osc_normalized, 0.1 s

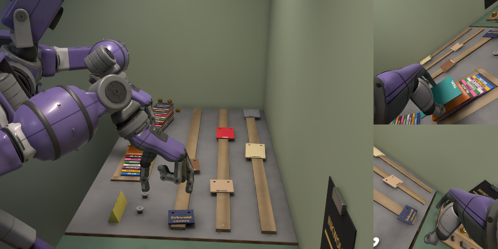R 413 -406 122, 0 0 -100, 96 -28 0, 49, tips 15 3 125, 15 90 126, 6 43 74, -10 40 66. L 401 21 89, 2 -1 -100, -96 29 -2, 35, tips 15 -11 125, 15 -79 125, 6 -45 62, -10 -43 56. Base. Camera 286 -1202 558, 19 92 -35, 98 -21 0

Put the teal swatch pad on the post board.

[0.000, 0.000, 0.000, 0.000, 0.000, 0.000, -0.02, 0.000, 0.000, 0.000, 0.000, 0.000, 0.000, 0.000, 0.000, 0.000, 0.000, 0.000, 0.000, 0.001, 0.003, -0.017, 0.000, 0.000, 0.000, 0.58, 0.000, 0.000, 0.000, 0.000, 0.000, 0.000, 0.000, 0.000, 0.000, 0.000, 0.000, 0.000, 0.000, 0.000, 0.000]
